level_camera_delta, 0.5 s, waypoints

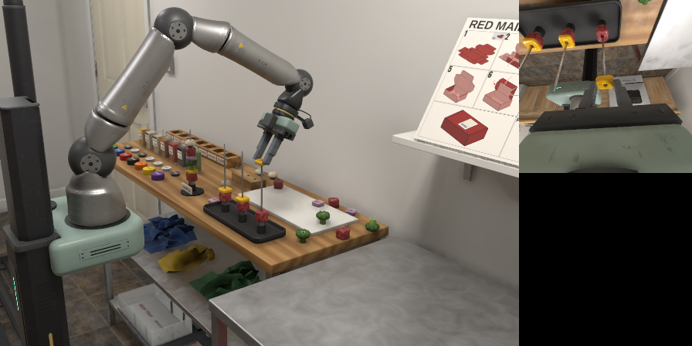R 10 430 1435, -43 85 -31, 58 0 -81, 33. Base. Camera 1532, 0 31 95, 100 0 0

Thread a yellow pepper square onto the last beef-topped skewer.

R500581500500499500498 B500500500
